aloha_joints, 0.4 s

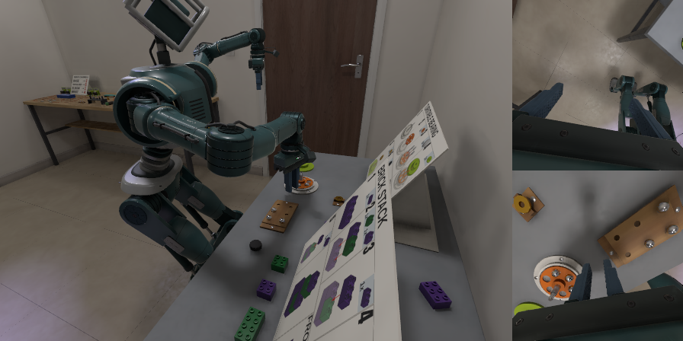R joints 84 42 -94 110 -97 84 -68, 424 -153 54, 1 0 -100, -69 -72 -1, 21. L joints 27 108 -6 116 115 -102 23, 299 424 275, 0 0 -100, 0 -100 0, 110. Torso joints 305. Base. Camera 384 -884 490, -9 89 -46, 100 7 -6
[0.474, 1.889, -0.107, 2.028, 2.005, -1.776, 0.410, 1.00, 1.471, 0.736, -1.638, 1.913, -1.693, 1.465, -1.192, 0.19, 0.305, 0.000, 0.000, 0.000]

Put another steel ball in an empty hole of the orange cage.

[0.474, 1.889, -0.106, 2.029, 2.004, -1.776, 0.411, 1.00, 1.440, 1.007, -1.646, 2.145, -1.731, 1.459, -0.982, 0.19, 0.305, 0.000, 0.000, 0.000]
